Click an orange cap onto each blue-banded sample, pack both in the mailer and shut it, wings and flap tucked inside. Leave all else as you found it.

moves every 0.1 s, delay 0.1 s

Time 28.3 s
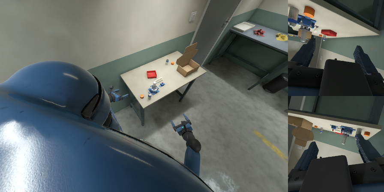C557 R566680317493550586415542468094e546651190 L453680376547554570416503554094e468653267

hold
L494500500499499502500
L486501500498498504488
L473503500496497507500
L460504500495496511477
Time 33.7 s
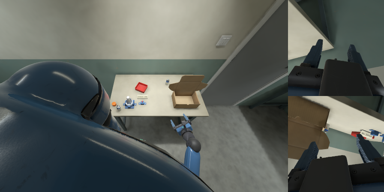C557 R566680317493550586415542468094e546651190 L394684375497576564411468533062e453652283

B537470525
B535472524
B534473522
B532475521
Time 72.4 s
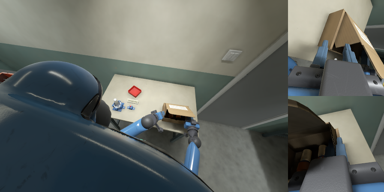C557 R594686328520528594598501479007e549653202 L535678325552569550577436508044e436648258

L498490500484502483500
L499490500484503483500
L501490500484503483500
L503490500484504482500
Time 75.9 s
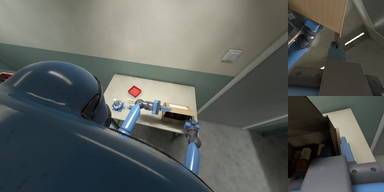C557 R594686328520528594598500479024e549653202 L550660324598499479513426565002e460653264

R497497487494500502500
R497495477489500507500
R497493468484501512496
R511494471480500513500
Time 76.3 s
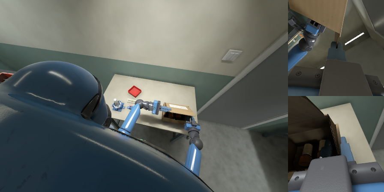C557 R593685322518538591598503479024e547652198 L550660324598499479513426565002e460653264

R531495485478497512500
R538490503479492511500
R528481523481484509500
R514472538483478507500 L501501500503501500500
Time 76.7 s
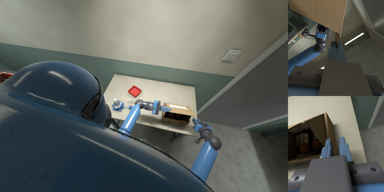C557 R603682316505566575597514481020e552654210 L550660324598499479513426566002e461653264

R503467545487476507500 L500504498510501498500
R492472545489474508500 L499507496519500496500
R476485543490472509500 L499511494528500495500
R464498537491472510500 L499514494534500493500
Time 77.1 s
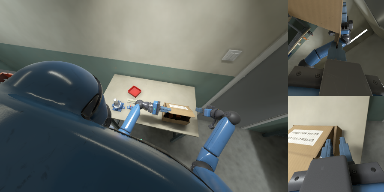C557 R605670334473579555596524513020e574647240 L550662323598499479511416553002e460653263

R458510528493474509500 L499515496536500492500
R459516519496480508500 L499515498537500492500
R467516511497487506500 L500515501538499492500
R476513504498492504500 L501515503538499492500
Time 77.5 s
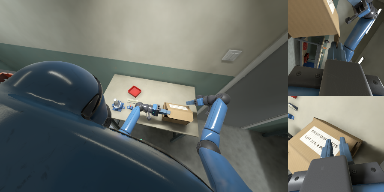C557 R587673347446578530581539544020e580635260 L550668321597499478500400504002e460653263

R481511499500496502500 L501514504537499492500
R484511496 L501514506536500491500
R487510495500500500500 L502512509536500491500
R491508496 L502510510532499492500
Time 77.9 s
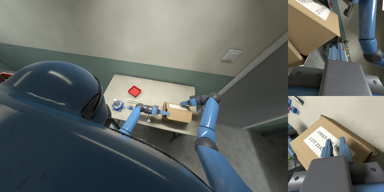C557 R578678347441576525576543549020e578636261 L550675323597500478489414450002e461653266

R495505498 L502507508524499494500
L501503504512500496500
L500498500497500499500
R500500499 L499494496484499502500
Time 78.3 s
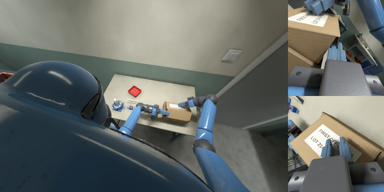C557 R576680346441577525576543549020e576637259 L551678325598501478483439423002e463654269

L498490493472499505500
L498488492468500506500
L498489493474500504500
L499493495483500502523
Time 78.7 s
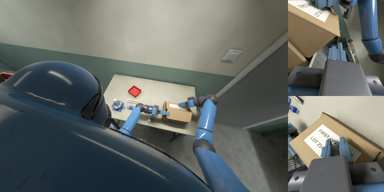C557 R576680346440576525576543549020e576637259 L550675323598501479490414450002e461653265

hold
L500498499499501500500
hold
hold
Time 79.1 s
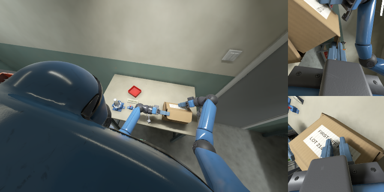C557 R576680346440576525576543549020e576637259 L550673322598500478492407464005e460653264

hold
L497500500498500500500
L491498500495500501500
L483496499494499503500
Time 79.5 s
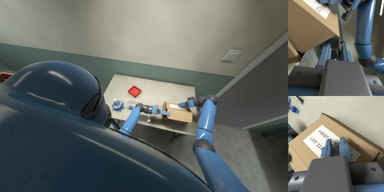C557 R576680346440576525576543549020e576637259 L549673322598500478492407465025e460653264

L477495497496499505500
L479495492506499507505
L489496484525499509500
L497497478540501511509
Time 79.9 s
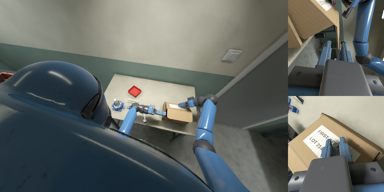C557 R576680346440576525576543549020e576637259 L541671320598507480500406466025e459652257

L499497476545504512500
L499497477545508513504
L499497477544511515500
L505496477537513515526
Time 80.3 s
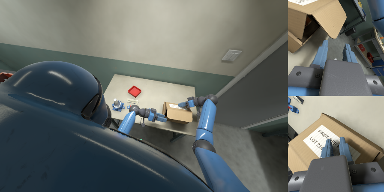C557 R576680346440576525576543549020e576637259 L540670310592536488510447416038e451648245

L520492475522512513500
L533490475508508509534
L538491479497504505500
L535493484491501504516
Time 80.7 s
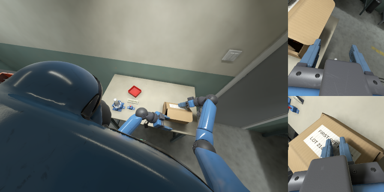C557 R576680346441577525576543549020e576637259 L548667299582557491501483401078e442648253

L525495489491500503500
L514496493494500501500
L505498496
hold
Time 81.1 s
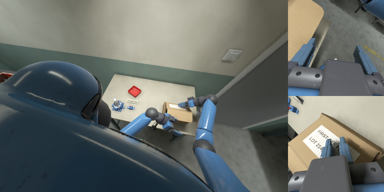C557 R575680346440576525576543549020e576637259 L559664294579559484501472404094e448652262

hold
hold
hold
hold
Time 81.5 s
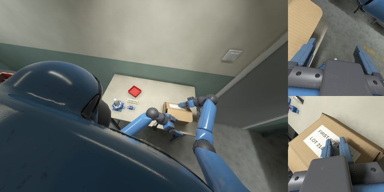C557 R576680346441577525576543549020e576637259 L560664294579559483501472404094e449652263

L501501500
hold
hold
L506505503500499500500
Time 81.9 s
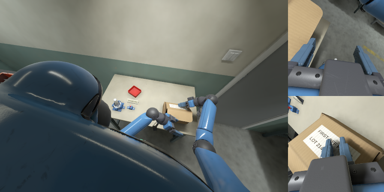C557 R576680346440576525576543549020e576637259 L560665294579559483501472404094e448652263

L511512507
L510519508504499499500
L507523508509499498500
L504525509512499498500
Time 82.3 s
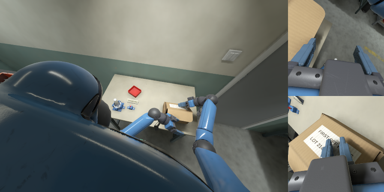C557 R576680346441576525576543549020e576637259 L563669296580559485502474404093e450652264

L503524511514499497500
L504524514514500497500
L504522517514500497500
L504518518513499497500
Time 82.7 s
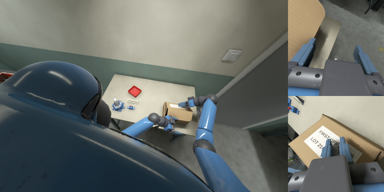C557 R576680346441576525576543549020e576637260 L565681300582557497501492400093e448652263

L504515518512499497500
L504511516511500498500
R499502498500499500500 L503507513508500499500
R500503498501496499500 L502504508505499499500
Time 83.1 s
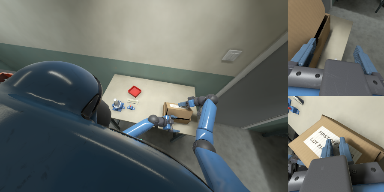C557 R576680346440576525576543549020e576637259 L566688307584554506501510400093e448652263

R500504498503493498500 L501503504
R499506496504492498500 L500502501
R498507493506491497500 L500501500
R497508491507490497500 L500500499
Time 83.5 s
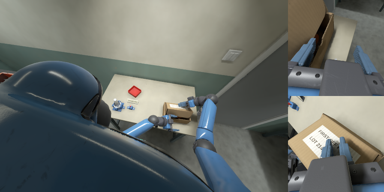C557 R576680346440576524572539557020e576637260 L566690309584553509502514401093e448652263

R497509492507489496500
R498509493507489496500 L500498499
R498509493508489496500 L500497498
R498510493508489496500 L498494494499499501500
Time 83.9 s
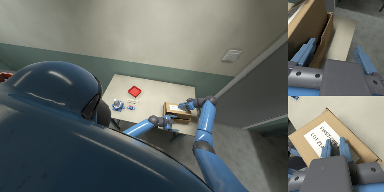C557 R575682344440576524564528571019e576638258 L567690309584553509502513401093e448652263

R498510494507489497500 L494491489498498502500
R498511494508489496500 L486486491497496504500
R498510495509488496500 L476482497496495505500
R498510496509487496500 L464477503495493506500
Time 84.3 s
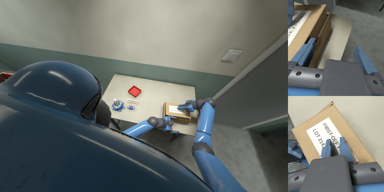C557 R574686341440576524552515584019e575640255 L563686305582556510505511401094e444651262

R499510496509488496500 L457474507494492507500
R499509497507491497500 L458474508494492506500
R499509498504495498500 L463477507495493506500
R500507499 L473484505496494505500
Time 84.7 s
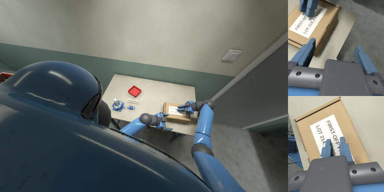C557 R574689340440576524538501592020e574640255 L546675308575564514516503401094e437647254

R499507499 L483490504497496503500
L492496503
hold
hold
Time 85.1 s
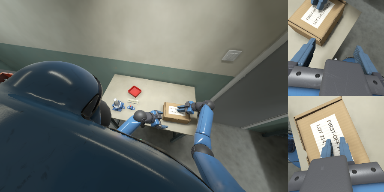C557 R574689341440576525537499593020e575641255 L538670309571568516522500402094e437646249

hold
hold
R499507499 L501500502
L501500503
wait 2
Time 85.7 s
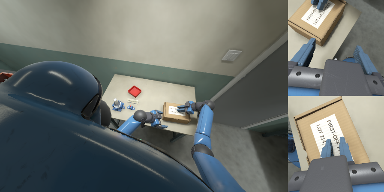C557 R574689341440576525537499593020e574641255 L538670310571568516522500402094e437646249

hold
R499498499
R501489497499501500518
R509479492499505500500
R518473484500511500540
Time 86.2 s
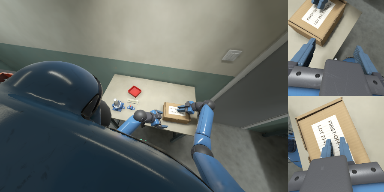C557 R574687339440576524537500593020e574641253 L538670309571568516522500402094e437646248

R526469476501516500540
R531468472501519501540
R530471473501519502540
R525476478501516502540
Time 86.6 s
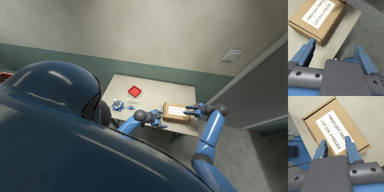C557 R585674331447576538557499582050e573646243 L538670309571568516522500402094e437646249

R518483485501512502529
R512489491500507502500
R505495495500503501500
hold
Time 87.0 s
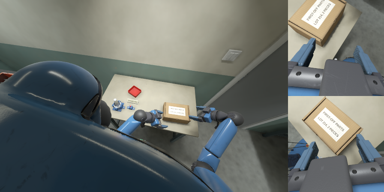C557 R593666323453574548572500570094e573648236 L538670309571568516522500402094e437646249

R500500500
hold
hold
hold
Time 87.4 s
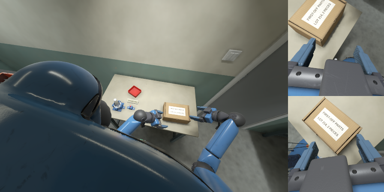C557 R594666323453574549572500569094e573648236 L538670309571568516522500402094e437646249

hold
hold
hold
hold
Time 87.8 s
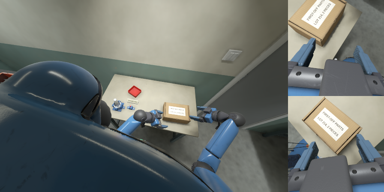C557 R594666323453574548572500569094e573648236 L538670309571568516522500402094e437646249

hold
hold
hold
hold
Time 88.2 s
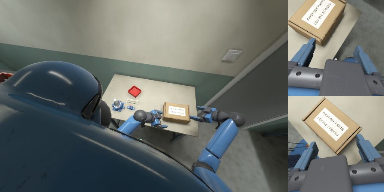C557 R594666323453574548572500569094e573648236 L538670309571568516522500402094e437646249

done
